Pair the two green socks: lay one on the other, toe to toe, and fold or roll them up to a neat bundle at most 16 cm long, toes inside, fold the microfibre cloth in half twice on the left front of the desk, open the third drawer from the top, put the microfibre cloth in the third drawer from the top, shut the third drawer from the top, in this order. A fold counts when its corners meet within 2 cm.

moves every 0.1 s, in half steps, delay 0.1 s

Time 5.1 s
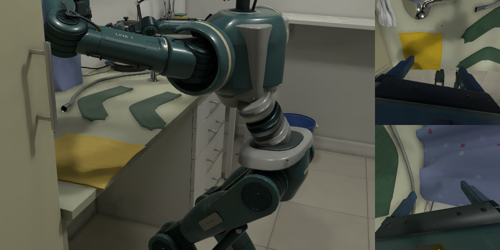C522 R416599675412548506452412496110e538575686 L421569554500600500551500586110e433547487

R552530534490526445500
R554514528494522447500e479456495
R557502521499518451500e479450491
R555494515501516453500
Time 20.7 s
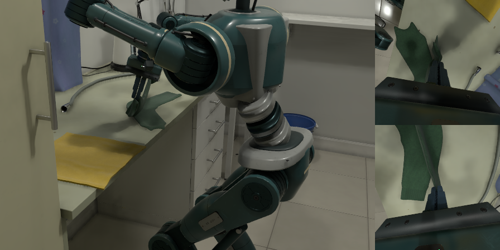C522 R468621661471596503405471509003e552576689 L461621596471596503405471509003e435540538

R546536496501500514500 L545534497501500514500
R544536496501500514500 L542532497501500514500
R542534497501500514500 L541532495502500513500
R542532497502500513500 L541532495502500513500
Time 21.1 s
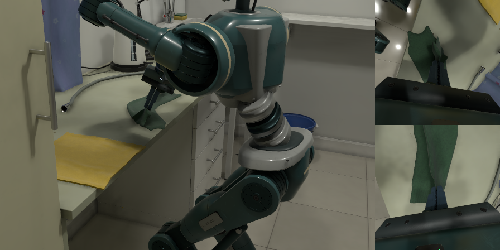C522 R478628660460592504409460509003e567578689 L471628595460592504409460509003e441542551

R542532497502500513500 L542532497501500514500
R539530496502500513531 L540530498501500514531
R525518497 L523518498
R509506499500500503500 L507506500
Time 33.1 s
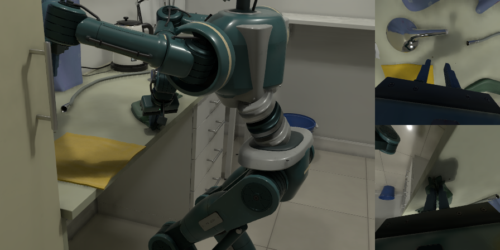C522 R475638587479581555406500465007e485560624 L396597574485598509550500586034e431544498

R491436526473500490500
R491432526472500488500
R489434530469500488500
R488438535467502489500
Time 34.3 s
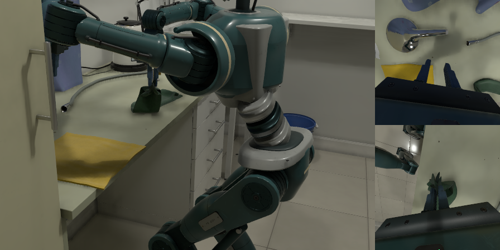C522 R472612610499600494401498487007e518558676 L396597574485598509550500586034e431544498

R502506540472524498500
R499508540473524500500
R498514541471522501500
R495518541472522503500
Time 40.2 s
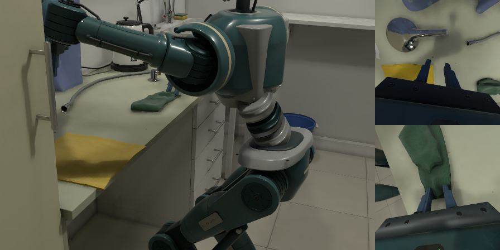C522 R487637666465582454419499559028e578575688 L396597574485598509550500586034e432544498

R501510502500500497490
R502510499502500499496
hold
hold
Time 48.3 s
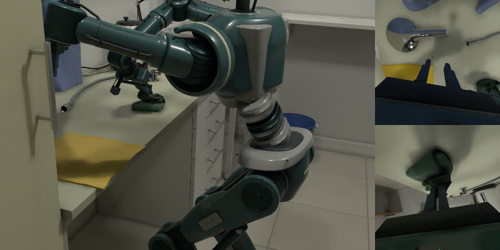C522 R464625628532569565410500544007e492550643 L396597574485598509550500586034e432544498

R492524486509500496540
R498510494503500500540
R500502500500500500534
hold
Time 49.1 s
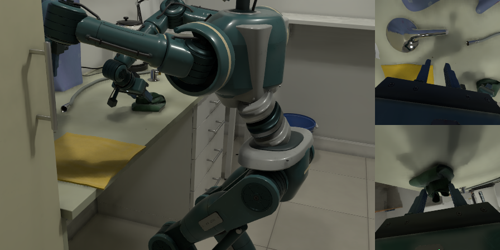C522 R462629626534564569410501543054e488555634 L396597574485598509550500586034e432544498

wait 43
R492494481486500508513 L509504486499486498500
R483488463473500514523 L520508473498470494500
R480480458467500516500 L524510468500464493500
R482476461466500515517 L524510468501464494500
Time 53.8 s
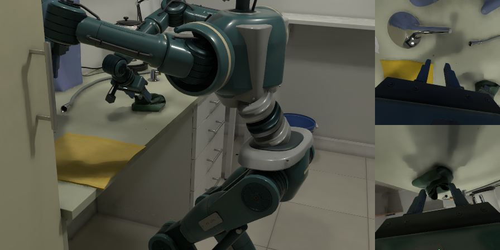C522 R461628622530572563410500544063e489553636 L398598571486599507541499591034e432544496

R485468469464500516500 L524510468499466496500
R490462473466500517495e526468543 L524508468498466494500
R495456469467506516500 L522508469498464494500
R500458458472512515491 L524510468500464493500
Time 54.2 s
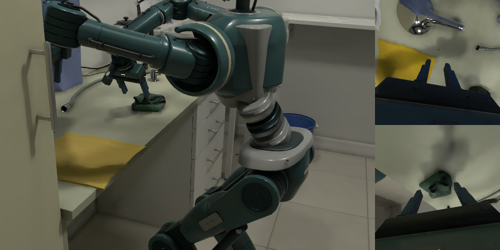C522 R457621615520588542410500543075e493548644 L403600564488599503516499599034e433544490

R506464444474518516500 L525510470500466493500
R511470433478524514490 L525510470498466494500
R512476425479528512500 L525508470498464494500
R511480423481528511489e497488490 L524510468500464493500e511500475
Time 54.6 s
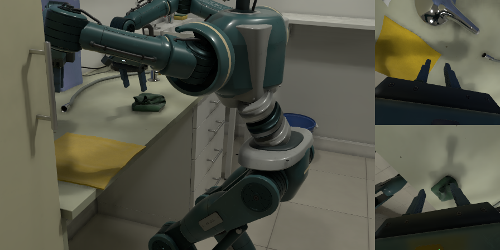C522 R458613603514597522416499555057e496545648 L408602558492600500490499599034e435545485

R513480422481528511500 L522510469501466494500
R514478421482528513488 L523510471499466496500
R513480422481530514500 L525510470498466494500
R511480426481528511500 L525510470500466493503
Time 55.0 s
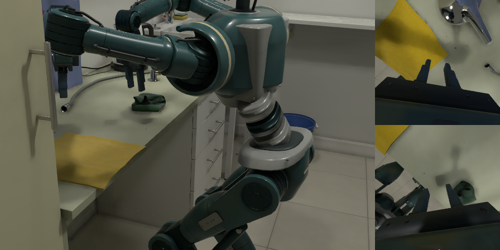C522 R461608587508599507429501571037e496542646 L413604551496600498464500593034e437546480

R506488454487518507500 L525508470500464493500
R503496483 L522508472498468494500
L514506482498480497500
hold
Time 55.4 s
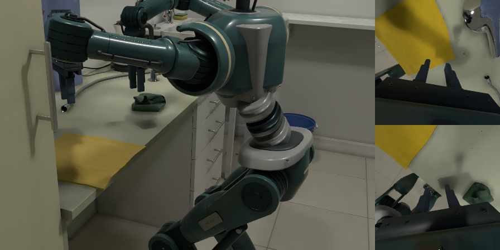C522 R462606576502600497440504580036e495541644 L418606545502600497442503582037e440548474

hold
hold
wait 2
B500497502
B500491508
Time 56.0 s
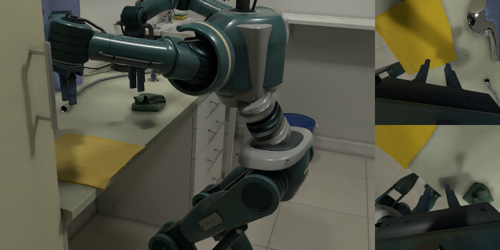C522 R462606577502600497440504580036e495541644 L419606544502600497440504580037e440549473

B500482516
B501476522
B501473524
B501476522
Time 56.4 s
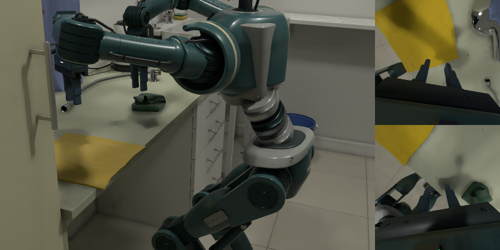C522 R465606579503600497436504577036e495541648 L423606544502600497436504577037e447549475

B501482517
B501491509
B501498508
B501501517
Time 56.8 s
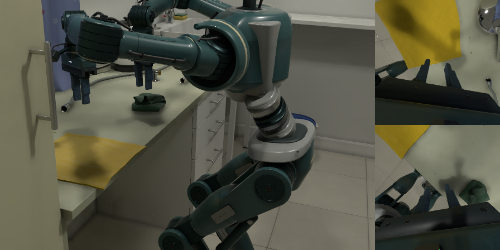C522 R467606582503600497433504574036e494541652 L427606546502600497433504574037e455549477

B502501532
B503501547
B504500559
B505500567
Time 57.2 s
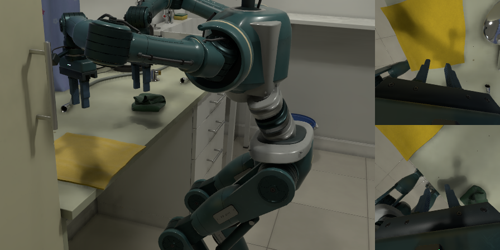C522 R466606575503600498427504568036e486541647 L428606535502600497427504568037e462549469

B506500572
B506501574
B505501573
B505501567
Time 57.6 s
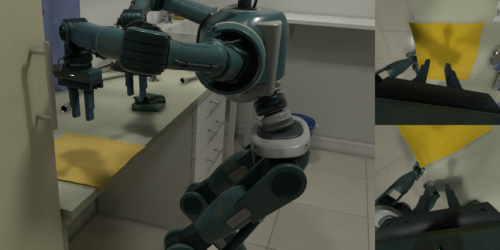C522 R464606558503600498414504551036e469541633 L436606511503600498414504551037e482549454

B504500560
B504500549
B503500536
B502500521
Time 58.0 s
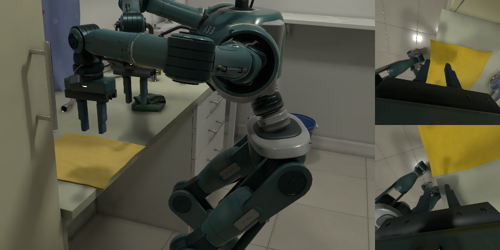C522 R466606543504600499406504535036e457541618 L447606492503600499406503535037e503549444

hold
hold
hold
hold
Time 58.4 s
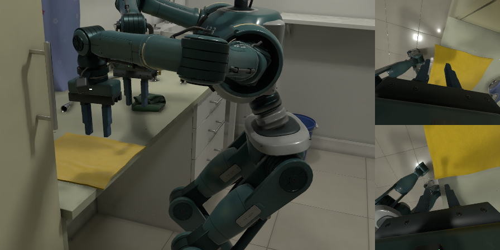C522 R466606540504600499405504531036e455541614 L449606489503600499405504531037e507549443

hold
R503540498 L503540500
R506582495500500500503 L507582503500500500503
R508602494 L508602501
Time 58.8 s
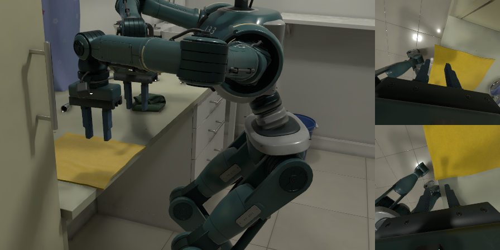C522 R467611540504600499405504531036e454543614 L449612489503600499405504531037e506549442

R508598494e493544480 L508598501
R508592497e496540481 L508592501
R505584496 L507584503e488522501
R503566498 L504564502e488514504
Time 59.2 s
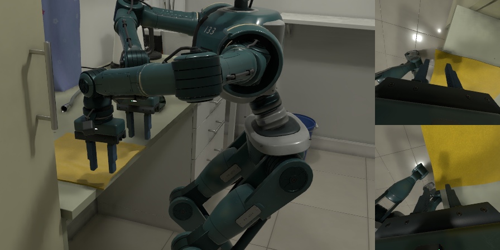C522 R468632539504600499405504531039e453553610 L451632489504600499405504531040e504556442

R502544499 L500544500e489506505
R500520500 L499522498e496508501
R498510501500500500488 L502512499500502500487e497504502
R494510502 L496510501e494504502
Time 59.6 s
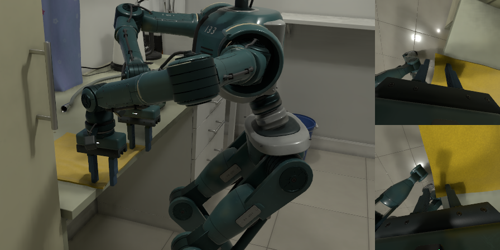C522 R468639539503600499405503531039e452558608 L451639490502600499405503531039e503558443

R488508504499500498477 L490510503500500497474e484502509
R486510505 L488510504e481500508
R485508506500500497491 L488510504499500496490
R487508507500500497493 L491510501499500496494
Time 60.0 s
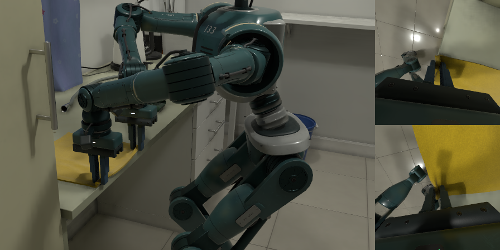C522 R466639539502600499405503531010e452557609 L448639491502600499405502532011e501558444

R491508504 L493510500499500498495
hold
hold
hold
R503478500 L508480497502500499490
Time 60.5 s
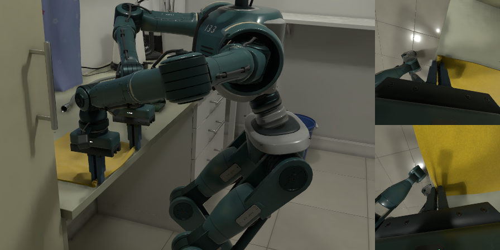C522 R465639540503600498405504531005e452558610 L447639491502600499405503532005e499558444

R513448498501500502500 L515448494
R524428492 L526428491
R535428490501500502500 L535426490500500503500
R542432487501500502500 L542432487
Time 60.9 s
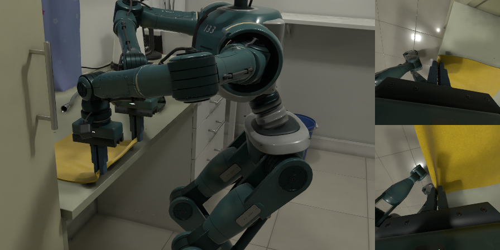C522 R467630539502600498405503531005e452553610 L450630490502600500405502532004e504556442

R546440485502500503500 L544440486
R530464491 L530464491
R512488496 L512488496500500500500
hold
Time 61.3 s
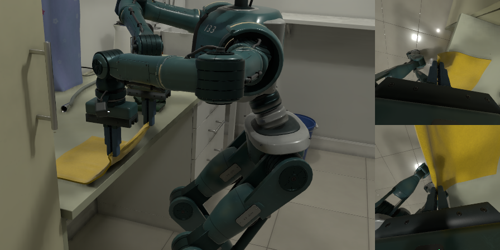C522 R476618536501600500405501531005e455546606 L458618487501600499405501532004e515556438

hold
L500500500
hold
L499500498
R497500500
L499500498
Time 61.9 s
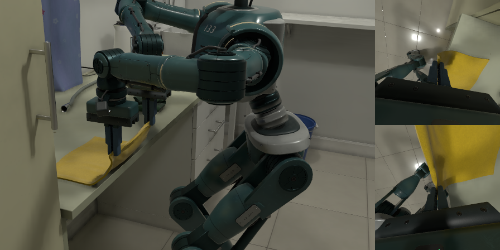C522 R475618536501600500405501531005e455546606 L458618487501600499405501532004e515556438

hold
hold
hold
R471494508495502486500 L471496508495500486500e446474524
R442490519492502471500e479534564 L441490518492502471500
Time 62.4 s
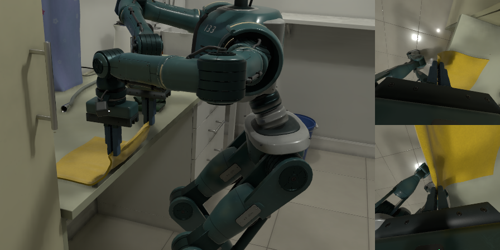C522 R475618536502600499405502531005e455546607 L458618487502600499405502532004e515556438

R421492527489502464500e480540571 L418488527488502467500
R420496526489502468500 L418496527488502469500
R420508526491502477500 L417508525491502477500
R420522526495502486500 L417520525495502486500
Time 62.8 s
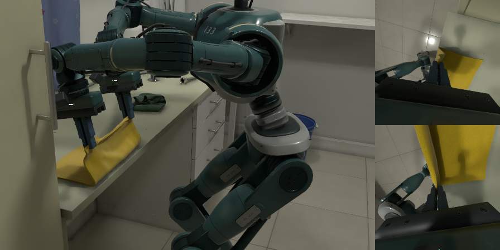C522 R458616542525597491409526532005e451554619 L441617493525597491409526532004e491548452

R428534523497502492500 L428534523497502492500
R436542521499502496500 L437542518498502497500
R448546517498502494500 L446546514496502495500
R458546513496502491500 L457546512496502491500
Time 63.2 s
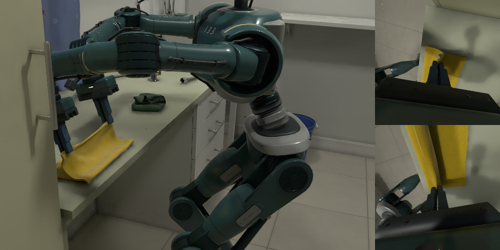C522 R442625547532594488412534532005e450564623 L425625498531594489412533533004e473555470

R467544512495500486500e500536493 L465544510493500487500
R473540510495500486519e501530492 L473540507493500487520
R485524506497500492500 L484524504496500491500
R496508501
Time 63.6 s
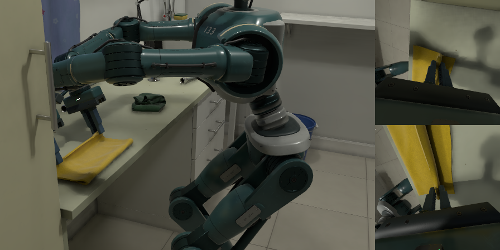C522 R437633549539591485415542532016e450570622 L420633500539591485415542532014e466561480

L500500500
hold
hold
R500500500
hold
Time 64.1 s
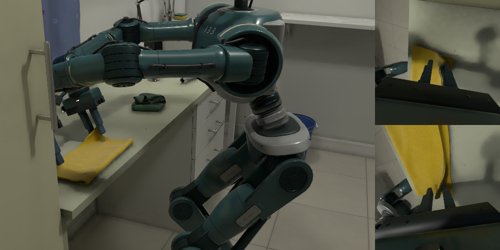C522 R437633549539591485415542531024e450571622 L419633500540591485415542531024e465562482

hold
R488494504505500514500 L488494504506500515500
R476486508511500529500 L476488508511500529500
R471480511513500535500 L473480510514500537500
R472476513513500535500 L474474511514502537500
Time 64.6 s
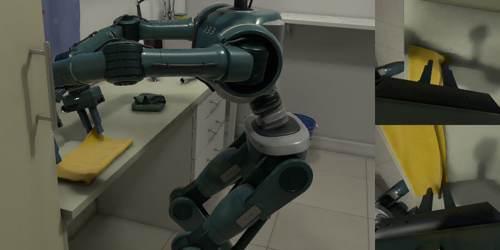C522 R434632550530595489411532533024e450567622 L417632501530595489411532533024e467560478

R475460513513504535500 L479460512513504535500e533464454
R476446515511508532500 L487446512512510531500e532464459
R476450522506514523500 L502452516508520519500e528472470
R478466531502522513500 L515468521506532508503e517482483
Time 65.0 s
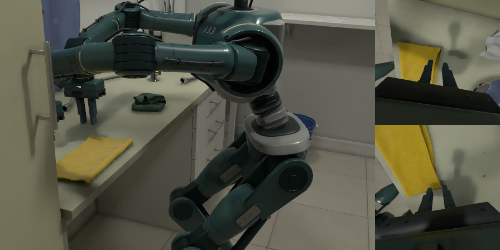C522 R429624553505600497407506537024e450557624 L412624503505600498408506538024e474553468

R482480533500526507500 L520480525501536502500
R481484531498528504500 L524486522500538500500
R481488531497528502500e504486529 L524488522499538498500
R481488531497528502500 L525490524500538497500
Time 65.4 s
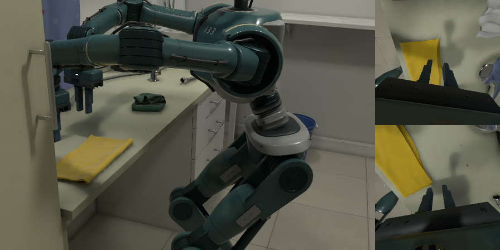C522 R424618559498600498415499553024e451552630 L416618508501600499420501560027e477550465

R482490533498526504500 L523490525500538497500
R482490533498526504500 L525490524500536497500
R482490533497528502500 L524490522500536500503
R481488531497528502500 L522490524500538500500
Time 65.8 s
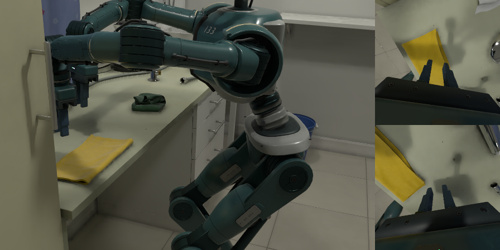C522 R420616566495600496428499569024e452550636 L422616513502600499440502580027e477549465

R481488531498526504500 L522490524500538500500
R482490533498526504500 L523490525500536500500
R482490533498526504500 L525490524502538499500
R481490531498528504500e508488521 L524490522502538499500
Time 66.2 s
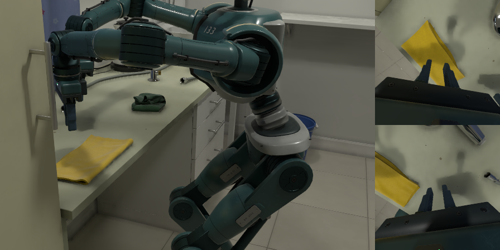C522 R416613573492600496443499582024e453549642 L426614518501600498464502593030e478548465

R481488531498528504500e508486519 L524490522500538500500
R482488533498526504500 L522490524500536500503
R481490536497526502500 L523490525502536499500e499490506
R480490534498526504500 L523490525502538499500
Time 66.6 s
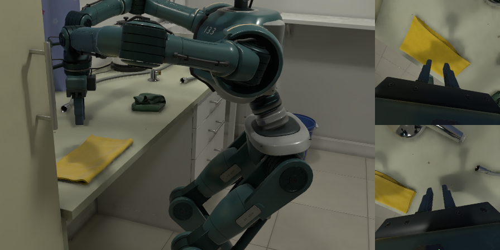C522 R412611580488599496461499592024e455546647 L432612523500600499491501600030e478547465

R481488531498528504500 L523490525500538500500
R481488531498528504500 L522490524500538500500
R480490534498526504500 L522490524503536500500
R483490532500524503500 L522490524503534500500
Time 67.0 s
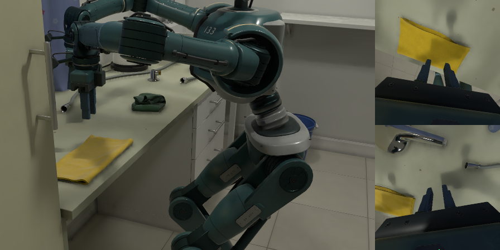C522 R408609587485599497480500598024e457545651 L436610528500600499519501598033e478546466

R490494520500516503500 L515494514500522500500
L505498504500508500500
hold
hold
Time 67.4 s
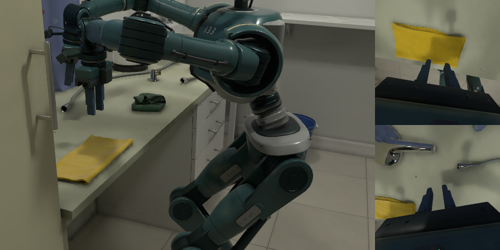C522 R406607591483598498492500600024e458545653 L440608531500600500535500594033e477546466

hold
hold
L506538523500498500500
L513576545
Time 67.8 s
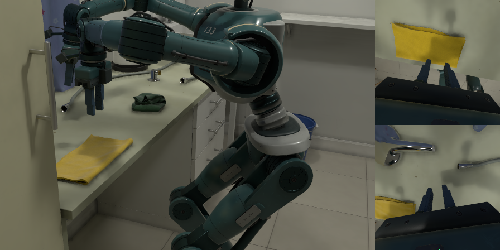C522 R406607591482598498492500600024e458545653 L440611533500600500534500594033e476547467

L516592557500496500500e463530541
L515588556500496500500
L516586550500496500500
L513580542
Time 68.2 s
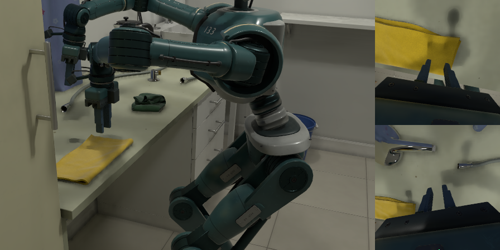C522 R406607591482598498492500600024e458545653 L443628543500600500532500595033e470552474

L508560531
L506542518
L503522508
L501510502500500500492
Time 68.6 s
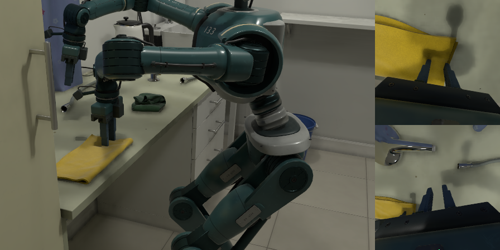C522 R406607591482598498492500600024e458545653 L445639549500600500531500595032e466559480

L501512494
L499510488500500500490
L497510482500500500492
L497512482500500497490
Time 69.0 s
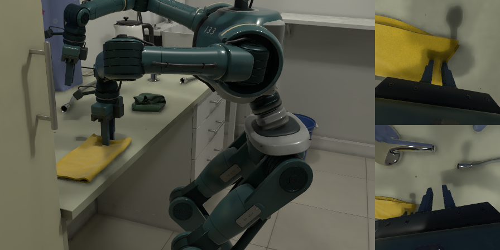C522 R406607591482598498492500600024e458545653 L444639548499600500531500595017e466559480

L498510487499500498491
L499510491499500498494
L500510493499500498495
hold
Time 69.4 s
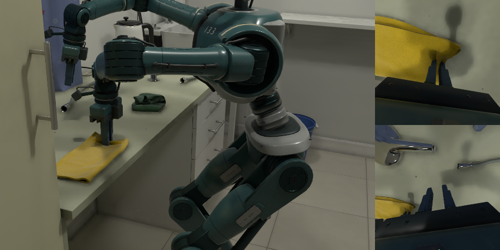C522 R406607591482598498492500600024e458545653 L444639547500600501532500595007e467559478

hold
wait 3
L503482500
L505452506
L506430518502500499500e504460505
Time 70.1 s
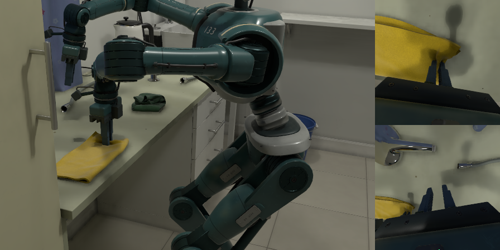C522 R406607591482598498492500600024e458545653 L444637547500600500532500595007e467558478

R500498500 L508426524504500499500e505458504
L509426530506500498500
L511432532508500497500
L508458521
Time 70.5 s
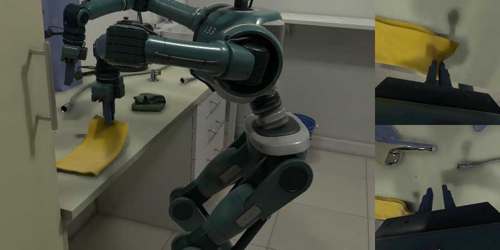C522 R406607591482598498492500600024e458545653 L446622551501600503531497595007e468551479

hold
hold
L500500500
hold
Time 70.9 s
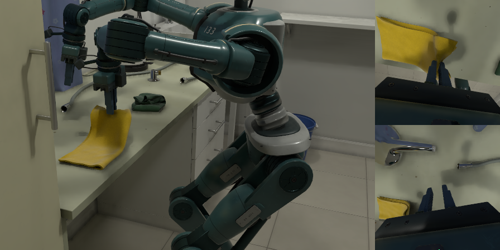C522 R406607591482598498492500600024e458545653 L447617554502600505531495595007e468549480

hold
L493496480514500495500
L487492458527502490500
L482494441533502488500
L480498438533504488500
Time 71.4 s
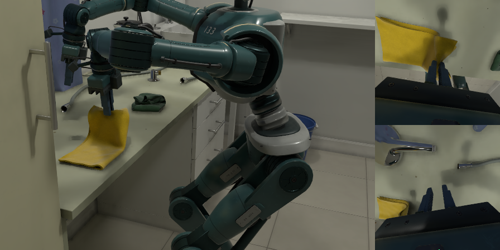C522 R406607591482598498492500600024e458545653 L445616548506598517532481593007e471552472

L479508434530504491500
L479520429524504492500
L482534434517502493500e537532459
L484542443514502495500e526524474
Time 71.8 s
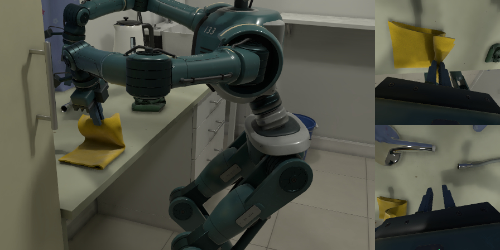C522 R406607591482598498492500600024e458545653 L440618534513592537532461586007e481561458

Re500496497 L485544454512502496500e519528482
L488544462514500495500e513534488
L491542470514500495500
L491540474514500495517
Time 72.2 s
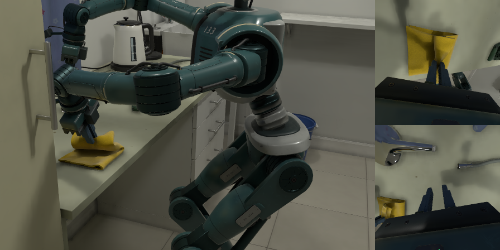C522 R406607591482598498492500600024e458544653 L437628525517587545531452582007e486567453

L494524485
hold
L500500500500500500500
hold
